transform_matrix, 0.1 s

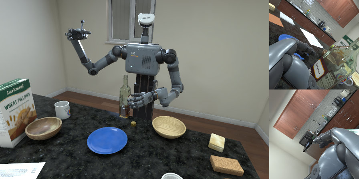R 492 -287 1420, 44 90 -1, 90 -44 -4, 96, tips 17 -13 122, 29 106 124, 6 107 125, -18 107 121. L 464 50 1043, 14 -97 -20, -99 -14 0, 89, tips 17 6 123, 28 -100 125, 6 -100 125, -17 -100 121. Camera 1251 315 1422, -89 -28 -36, -32 95 6
right matrix: 0.037 0.898 0.439 0.492 -0.012 -0.439 0.899 -0.287 0.999 -0.038 -0.005 1.420; gripper: 0.096; thumb: 0.017 -0.013 0.122; index: 0.029 0.106 0.124; middle: 0.006 0.107 0.125; ring: -0.018 0.107 0.121
left matrix: 0.029 -0.990 0.139 0.464 -0.198 -0.142 -0.970 0.050 0.980 0.001 -0.200 1.043; gripper: 0.089; thumb: 0.017 0.006 0.123; index: 0.028 -0.100 0.125; middle: 0.006 -0.100 0.125; ring: -0.017 -0.100 0.121

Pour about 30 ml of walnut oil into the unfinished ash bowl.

right matrix: 0.036 0.898 0.438 0.492 -0.012 -0.438 0.899 -0.286 0.999 -0.038 -0.005 1.420
left matrix: 0.030 -0.990 0.141 0.468 -0.200 -0.144 -0.969 0.027 0.979 0.001 -0.202 1.036; gripper: 0.090; index: 0.029 -0.100 0.125; ring: -0.018 -0.100 0.121
